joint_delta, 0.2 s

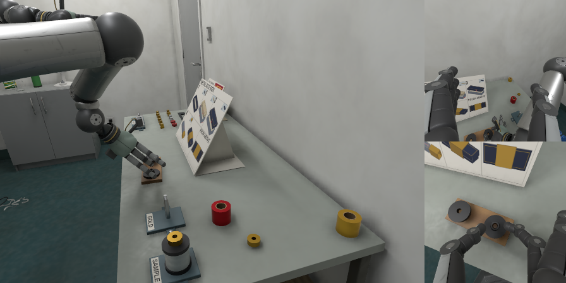R joints 96 20 -120 115 -72 -44 -75, 552 -111 72, 62 -9 -78, -15 -99 -1, 31, tips 0 -25 145, 23 103 129, 0 23 147, -23 103 129. L joints 88 48 -62 134 -39 -25 -155, 515 -41 491, 59 -79 -15, -80 -60 2, 126, tips 0 76 145, 23 -74 147, 0 -74 147, -23 -74 147. Torso joints 727. Base. Camera 131 -853 476, 65 65 -39, 69 -72 -5

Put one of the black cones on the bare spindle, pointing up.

R473499485473537476467491t500504500i500500500m500495500r500500500 B500500500
